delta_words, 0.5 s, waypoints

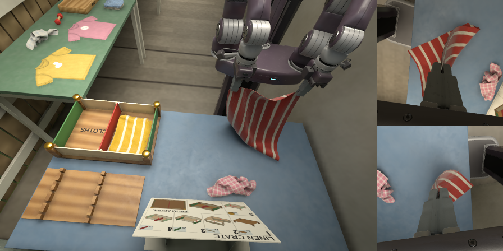R 217 490 519, -1 100 1, 5 -1 100, 2. L 492 489 508, 0 100 1, -6 1 -100, 2. Base. Camera 1644, 5 83 55, 100 -6 0

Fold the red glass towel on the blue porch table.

R up 53 tipaway 0 close 2 L up 52 tipaway 0 open 3 B500500500
